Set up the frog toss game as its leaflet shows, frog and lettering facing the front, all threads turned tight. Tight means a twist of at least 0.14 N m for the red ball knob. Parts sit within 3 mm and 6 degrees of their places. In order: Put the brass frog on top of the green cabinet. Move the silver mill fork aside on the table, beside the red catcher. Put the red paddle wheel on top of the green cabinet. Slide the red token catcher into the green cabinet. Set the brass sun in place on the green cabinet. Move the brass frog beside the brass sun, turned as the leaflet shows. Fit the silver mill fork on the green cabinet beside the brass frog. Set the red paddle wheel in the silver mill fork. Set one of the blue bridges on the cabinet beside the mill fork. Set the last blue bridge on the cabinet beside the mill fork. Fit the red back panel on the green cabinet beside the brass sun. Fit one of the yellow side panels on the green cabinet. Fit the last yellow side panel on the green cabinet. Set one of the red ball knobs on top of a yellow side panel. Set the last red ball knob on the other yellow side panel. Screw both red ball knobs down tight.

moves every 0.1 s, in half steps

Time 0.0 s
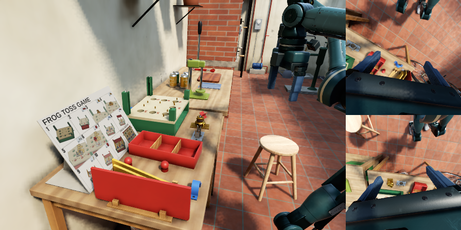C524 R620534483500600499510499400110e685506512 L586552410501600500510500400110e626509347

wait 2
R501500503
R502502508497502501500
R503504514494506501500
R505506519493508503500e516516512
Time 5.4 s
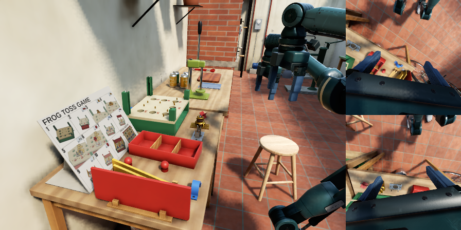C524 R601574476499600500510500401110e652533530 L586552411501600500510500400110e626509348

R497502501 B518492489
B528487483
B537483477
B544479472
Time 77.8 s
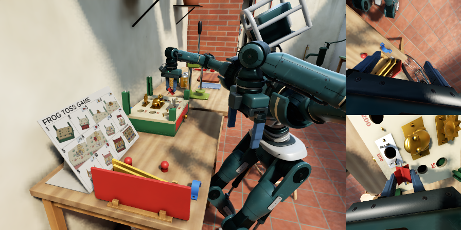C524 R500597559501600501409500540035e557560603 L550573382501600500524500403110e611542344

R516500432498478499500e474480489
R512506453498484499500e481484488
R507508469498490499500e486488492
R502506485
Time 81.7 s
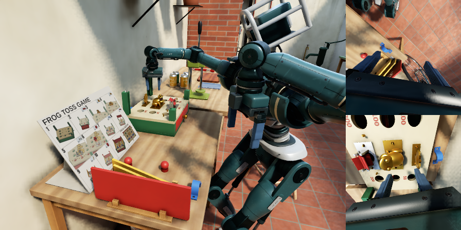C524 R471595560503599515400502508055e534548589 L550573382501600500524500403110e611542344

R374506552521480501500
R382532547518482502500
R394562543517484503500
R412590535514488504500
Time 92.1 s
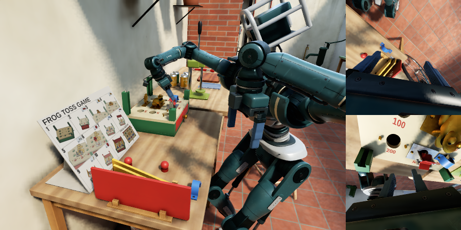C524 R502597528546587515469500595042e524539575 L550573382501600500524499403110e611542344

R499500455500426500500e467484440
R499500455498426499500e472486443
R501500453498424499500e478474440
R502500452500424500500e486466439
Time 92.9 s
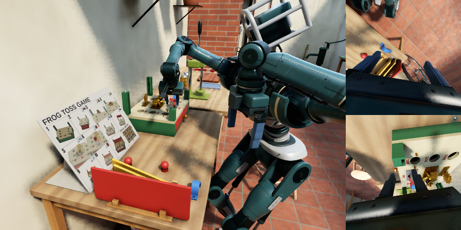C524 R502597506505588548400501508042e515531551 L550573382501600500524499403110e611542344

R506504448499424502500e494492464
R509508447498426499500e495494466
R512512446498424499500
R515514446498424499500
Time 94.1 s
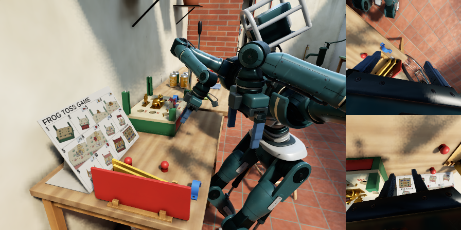C524 R513604471453589500501500400042e512533538 L550573382501600500524500403110e611542344

R538516446498424499500
R542514446499424502500
R544514447500424500500
R547514447498424499500e496512500
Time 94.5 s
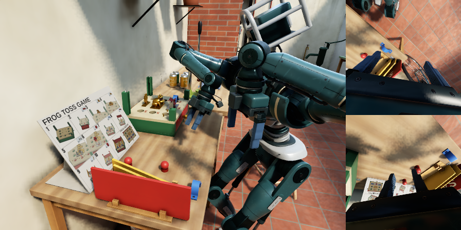C524 R522607459460588475554500416042e510536537 L550573382501600500524500403110e611542344

R549514450498426499500
R549512455498428499500
R543510461498438499500
R536510468500450500500
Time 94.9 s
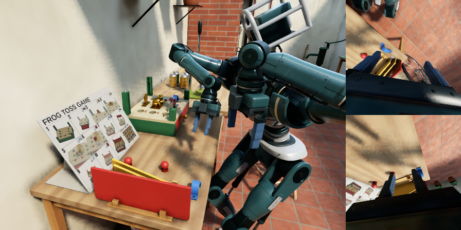C524 R531610450478588458588499452042e509539536 L550573382501600500524500403110e611542344

R528508477500462500500
R518504485500474500500
R509502494
R504502498500496500500
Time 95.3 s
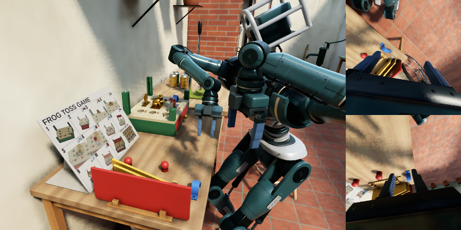C524 R535611446487588454596499471042e509540534 L550573382501600500524500403110e611542344

hold
R500500500
hold
B502503500
B505509500
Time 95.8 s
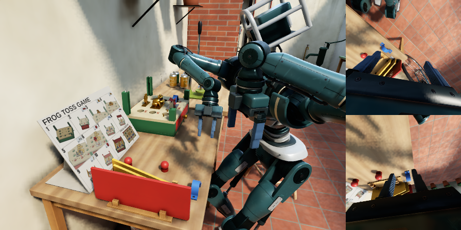C524 R536611446487588454596499471042e508540534 L550573382501600500524499403110e611542343

B509515500
B512521500
B515526500
B518531500
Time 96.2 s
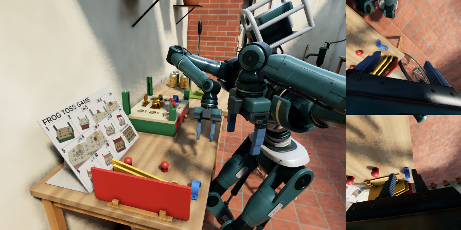C524 R533611437487588454596499471042e506540525 L548573373501600500524499403110e608542335

B520534499
B521535499
B521536500
B521536500
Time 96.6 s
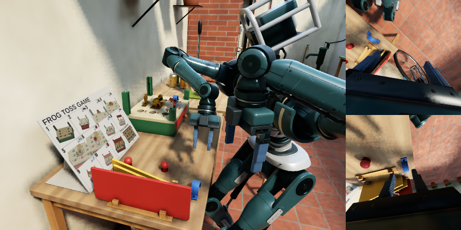C524 R528611421487588454596499471042e501540509 L543573357501600500524499403110e603542318

B520535500
B519533500
B517530500
B515525500
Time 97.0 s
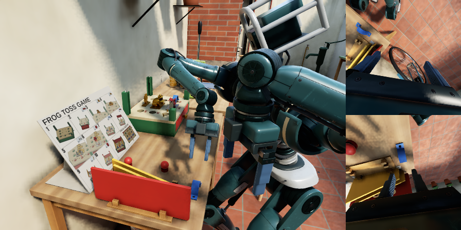C524 R524611405487588455596499471042e497540493 L538573341501600500524500403110e599542303

B511519500
B508513500
B504507500
hold
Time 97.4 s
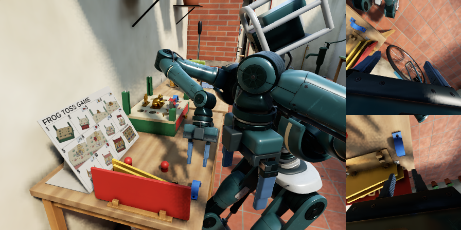C524 R522611398487588455596499471042e495540486 L536573334501600500524500403110e597542296

hold
hold
hold
hold
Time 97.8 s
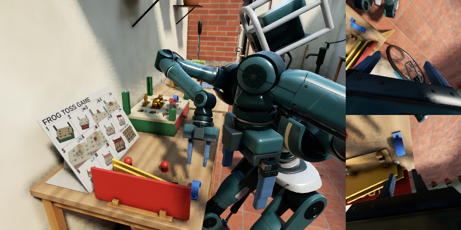C524 R522611398487588455596499471042e495540487 L536573335501600500524500403110e597542296

R500496500 L500496500
R500484500e500484500 L500482500e500484500
R500466500e500466500 L500466500e500466500
R500450500e502452501 L500452500e500454500
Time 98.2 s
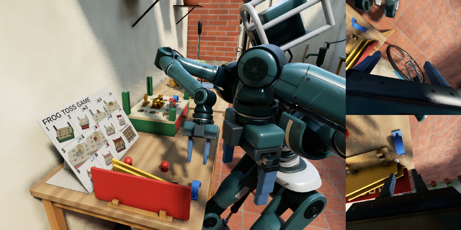C524 R522609398487588455596499471042e495537487 L536570335501600500524500403110e597538296

R500448500e501452503 L500448500e499454502
R500452500e502456501 L500452500e499456502
R500460500e500460500 L500460500e500460500
R500460500e500460500 L500462500e500460500
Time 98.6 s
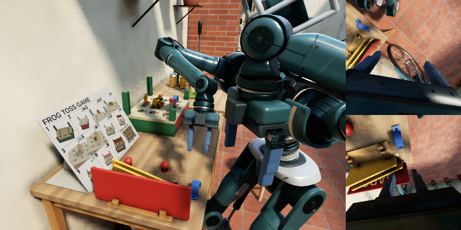C524 R522597398487588455596499471042e495527487 L536559335501600500524500403110e596529296

R500466500e498462499 L500466500e501462498
R500480500e498474496 L500480500e501472498
hold
hold
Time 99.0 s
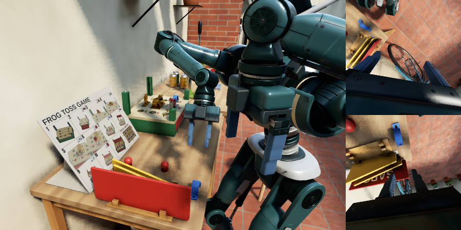C524 R522593398487588454596499471042e495522486 L536554335501600500524499403110e597523296

L500500500
hold
R500500500500500500504
R497502501500508500500
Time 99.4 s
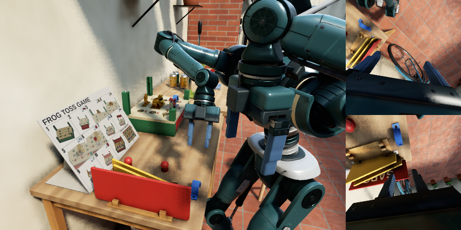C524 R522593398487588455596499471046e495522487 L536555335501600500524500403110e597524296

R497506501503520499500
R496514502507536497500
R495518504509550496500
R494522506508562495500
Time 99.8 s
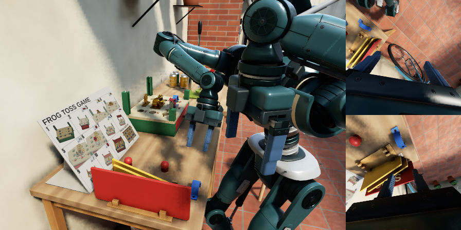C524 R521596399477590464583499444046e494522480 L536555335501600500524500403110e597524296

R496524507509570494500
R496526507510572492500
R498526508508572491500
R499524506505572491500
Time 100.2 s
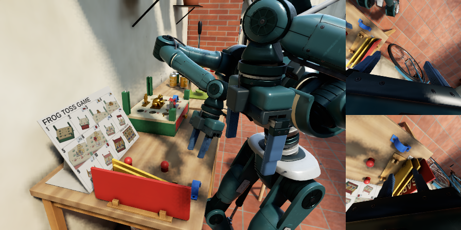C524 R520601401469594484545500410046e495525468 L536555335501600500524500403110e597524296

R500524507504572490500
R501524506503572488500
R501526506503572488500
R502526504500572488500e503520480
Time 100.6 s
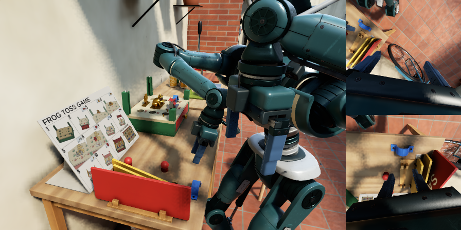C524 R521607402473596502494500400046e495531461 L536555335501600500524499403110e597524296

R504526505499572490500e501520487
R505524503496572491500e496528495
R505524503495572490500e496534500
R503524502495572490500e494530506
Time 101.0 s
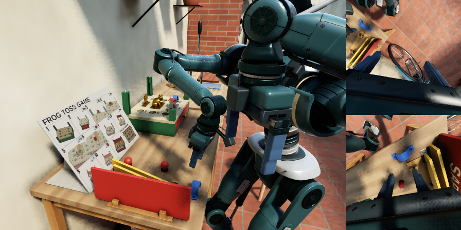C524 R522611403483598510450500413046e495536459 L536554335500600500524499403110e597523296

R504526500494572491500e495528511
R504524500491572492500
R504524500491572492500
R504520498490572494500
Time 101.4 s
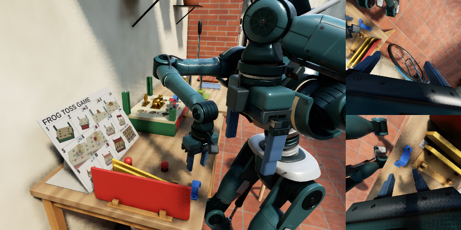C524 R523617403496599511410501456046e494542462 L536554335501600500524500403110e596524296

R504526498490572496500
R502526497489570498500
R502524497489566498500
R501522498489558498500
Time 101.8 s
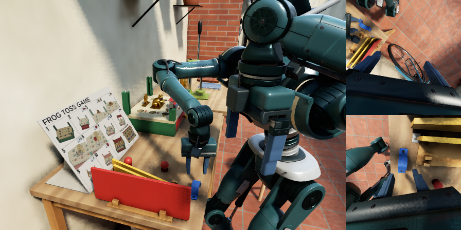C524 R523623402501600504400501504046e493547466 L536555335501600500524500403110e596524296

R501520498493550500500
R499520497494538501500
R499520497496526500500
R500514500497514501500
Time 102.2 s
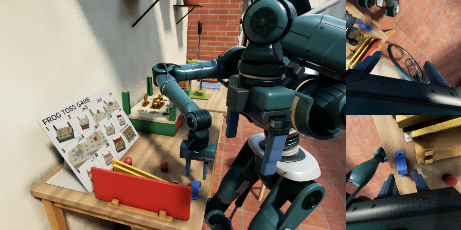C524 R523627402501600500404501529046e493551468 L536555335501600500524500403110e596524296

R500506500
hold
hold
R499516497
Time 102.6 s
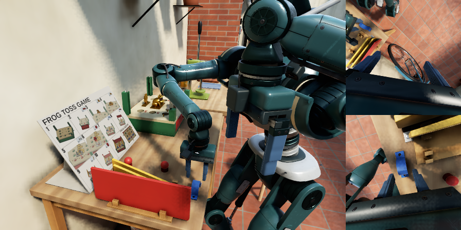C524 R523627402501600500404501529046e493552468 L536555335501600500524500403110e596524296

R500530493501500498500
R500534493
R499526494500502500500
R501514498
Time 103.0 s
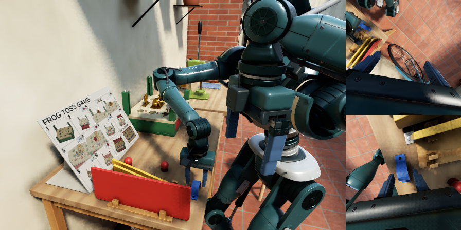C524 R523634401501600501405501530046e494555466 L536555335501600500524500403110e596524296

hold
hold
R500500500500500500460
R498500499500500500460
R498500499500500500460
